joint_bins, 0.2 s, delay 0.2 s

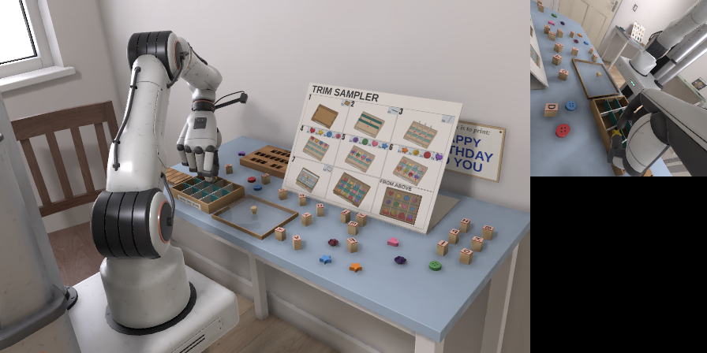R joints -38 44 72 -46 129 134, 479 303 28, -4 -2 -100, -80 -60 4, 6, tips 25 47 155, 26 84 157, 9 64 89, -15 61 79, -31 60 72. Torso joints 418. Base. Camera -289 -693 623, 63 64 -43, 68 -73 -8

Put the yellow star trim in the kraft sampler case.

128 127 127 125 132 125 26 128 124 128 127 133 128 128 128 132 128 128 132 128 126 130 128 128 128 128
